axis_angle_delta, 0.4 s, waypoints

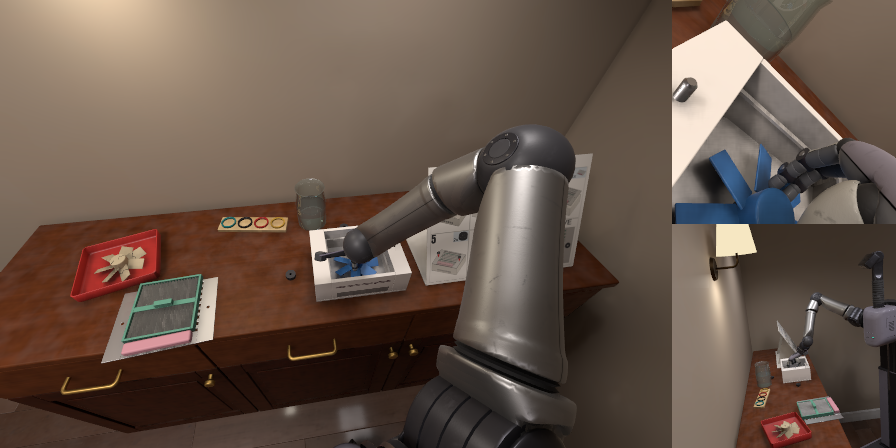R 458 -332 900, 0 -1 -100, 75 -66 1, 37, tips 12 13 105, 20 62 105, 5 64 105, -8 36 47. Base. Head -33 46. Camera 118 -47 1485, 58 -38 -72, -55 -83 0

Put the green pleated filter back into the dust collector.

position: 0.1 0.3 7.6; rotation: -0.23 -0.97 0.03 1.6; gripper: 4.7; thumb: 0.1 -0.4 0.0; index: 0.0 0.6 0.0; middle: 0.0 0.6 0.0; ring: 0.0 -0.2 0.7
base: 0.0 0.0 0.0
